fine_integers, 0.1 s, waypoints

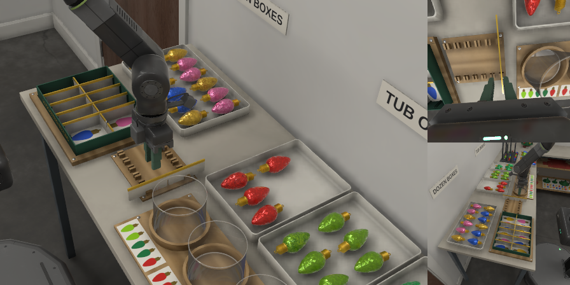R 456 -254 859, -1 1 -100, 0 -100 -1, 20. Base. Camera 54 -1092 1722, 42 62 -66, 85 -53 4
45574,-25398,85867,-31336,5,88,2012,0,0,0

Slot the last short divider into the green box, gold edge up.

45750,-26149,84033,-31405,11,0,2012,24,51,6
